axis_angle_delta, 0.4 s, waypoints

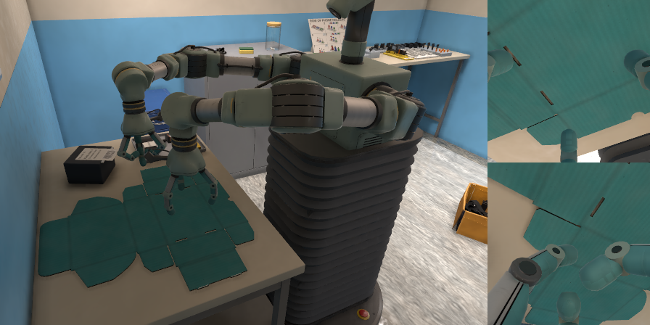R 613 -147 99, 0 14 -99, -1 99 14, 9, tips 0 1 146, 16 9 109, -16 9 109. L 539 52 80, 0 0 -100, 1 -100 0, 104, tips 0 60 147, 52 -30 147, -52 -30 147. Base. Camera 726 757 602, -38 -78 -50, -91 42 3

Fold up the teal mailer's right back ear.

right position: 1.3 -1.7 -1.9; rotation: -0.99 0.17 -0.01 0.1; gripper: 0.9; thumb: 0.0 0.0 0.0; index: 0.0 0.1 0.0; middle: 0.0 0.0 0.0
left position: 0.1 0.3 -5.8; gripper: 10.4; thumb: 0.0 0.0 0.0; index: 0.0 0.0 0.0; middle: 0.0 0.0 -0.1
base: 0.0 0.0 0.0
